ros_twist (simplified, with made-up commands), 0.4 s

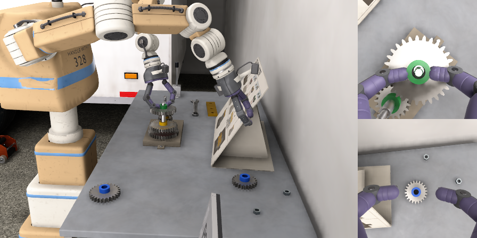R 641 -329 192, 52 -9 -85, -17 -99 0, 44, tips 0 -30 130, 0 30 130. L 378 -36 120, 27 -32 -91, -77 -64 0, 23, tips 0 21 130, 0 -18 131. Base. Camera 497 -1280 562, -5 93 -36, 100 6 1

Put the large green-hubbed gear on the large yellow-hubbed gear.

right_twist: {linear: {x: 0.000, y: 0.000, z: 0.000}, angular: {x: 0.00, y: 0.00, z: 0.00}}
right_gripper: {position: 0.044}
right_thumb: {thumb_x: 0.000, thumb_y: 0.000, thumb_z: 0.000}
right_index: {index_x: 0.000, index_y: 0.000, index_z: 0.000}
left_twist: {linear: {x: 0.001, y: -0.001, z: -0.040}, angular: {x: 0.00, y: 0.00, z: 0.00}}
left_gripper: {position: 0.008}
left_thumb: {thumb_x: 0.000, thumb_y: 0.000, thumb_z: 0.000}
left_index: {index_x: 0.000, index_y: 0.000, index_z: 0.000}
cmd_vel: {linear: {x: 0.000, y: 0.000}, angular: {z: 0.000}}
